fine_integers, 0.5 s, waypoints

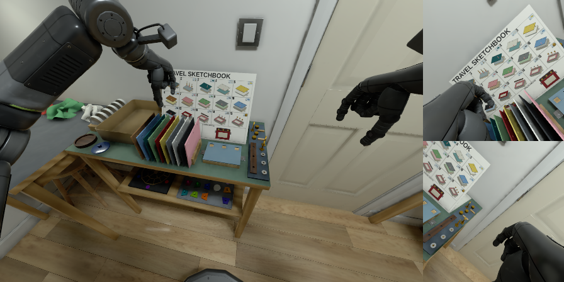R 435 -281 1072, 0 0 -100, 100 0 0, 46, tips 15 5 125, 16 87 126, 6 43 74, -10 40 66, -21 39 60. L 574 173 1065, 5 3 -100, -98 19 -4, 42, tips 15 -6 124, 16 -85 125, 6 -43 75, -10 -40 66, -21 -39 60. Base. Head 4 33. Camera 171 6 1259, 73 6 -68, 7 -100 -1
43521,-28051,107223,-22194,-22199,16,4556,1528,471,12457,1559,8724,12555,609,4331,7416,-1017,3971,6603,-2147,3935,6002,57436,17331,106513,-19572,23825,-63,4249,1535,-647,12424,1560,-8473,12514,612,-4318,7489,-1014,-3979,6647,-2108,-3901,6015,0,0,0,678,5711

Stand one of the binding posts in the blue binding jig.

43530,-28051,107219,-22196,-22198,25,1590,1526,2456,12465,1560,6381,12560,608,4329,7405,-1032,3975,6685,-2122,3944,5997,57569,19498,104686,-14592,26023,-216,1279,1531,-2681,12436,1562,-6242,12527,614,-4316,7477,-1067,-3964,6605,-2074,-3902,5995,-4,-6,-2,672,5708
